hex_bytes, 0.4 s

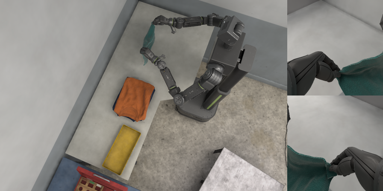R 41 1666 1098, -87 48 6, -48 -87 3, 0, tips 16 36 105, 20 47 107, 7 45 106, -10 38 102, -23 39 92. L -53 1663 866, -67 48 57, 37 88 -31, 0, tips 13 -33 104, 18 -42 106, 3 -40 106, -11 -39 102, -23 -40 92. Base. Camera 2825, -3 96 28, 100 3 0

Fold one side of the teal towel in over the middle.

7F262F8E288E7DA7F5FFF8008008008008008008008008008008008008008008007F79E58EB779803809FFF800800800800800800800800800800800800800800800800800800
